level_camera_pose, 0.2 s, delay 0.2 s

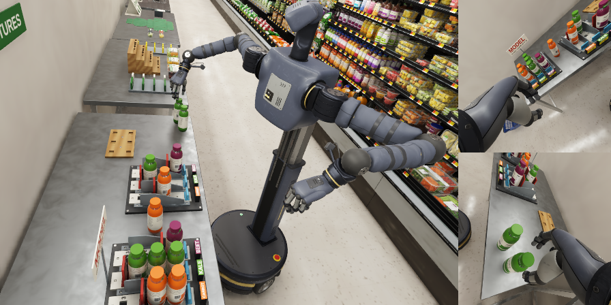R -171 739 1507, 0 100 1, -38 1 -92, 61, tips 15 9 124, 24 84 126, 7 85 125, -10 40 66, -21 39 60. L 302 603 589, 1 100 0, 99 -1 16, 18, tips 15 -30 124, 24 -64 125, 6 -63 125, -10 -41 66, -21 -39 59. Base. Camera 921, 9 59 80, 99 -16 0
R457685627500600501462501408061t500500500i500500500m500500500r500500500l500500500 L575651397501600500599499516018t500500500i500500500m500500500r500500500l500500500 B500500500

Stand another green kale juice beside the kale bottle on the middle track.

R457689627500600500462500407039t500512500i500489500m500488500 Lt500501500
